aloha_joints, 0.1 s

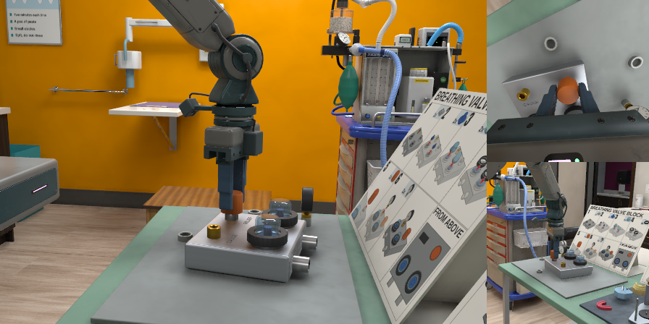R joints 27 41 38 104 -34 47 -132, 565 10 82, 0 0 -100, 33 94 0, 35. Torso joints 564. Base. Camera 642 -716 290, -8 98 -20, 100 9 3
[0.474, 0.713, 0.670, 1.821, -0.594, 0.818, -2.305, 0.32, 0.564, 0.000, 0.000, 0.000]

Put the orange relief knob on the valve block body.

[0.390, 0.677, 0.551, 1.823, -0.489, 0.780, -1.896, 0.27, 0.563, 0.000, 0.000, 0.000]
